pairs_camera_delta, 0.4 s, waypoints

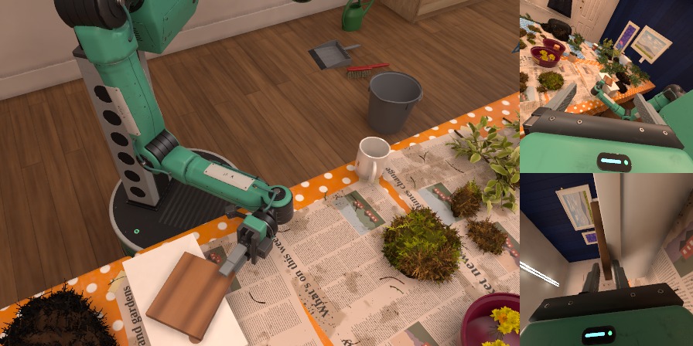R -69 207 857, -54 64 -55, -1 65 76, 25. L 254 -504 956, -31 84 -45, -91 -40 -13, 110. Camera 888, 0 -66 -75

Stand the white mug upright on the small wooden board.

R: position x=+3 y=-3 z=+4 rotation rx=+0.2 ry=+0.0 rz=+0.0 grip=+12 | L: position x=+0 y=+0 z=+0
